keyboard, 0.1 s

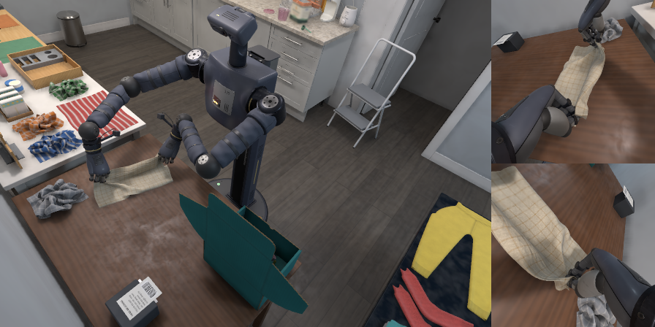R -513 1002 840, -29 95 11, 59 27 -76, 0, tips 14 42 123, 22 50 126, 6 52 125, -12 47 122, -27 49 110. L -285 1005 987, -28 93 23, 32 -14 94, 0, tips 15 -43 121, 21 -48 125, 5 -41 122, -12 -47 122, -28 -49 109. Base. Camera 1057, 8 71 70, 99 -11 0

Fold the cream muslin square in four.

R> d2 f4 s2 k1 l1 L> f2
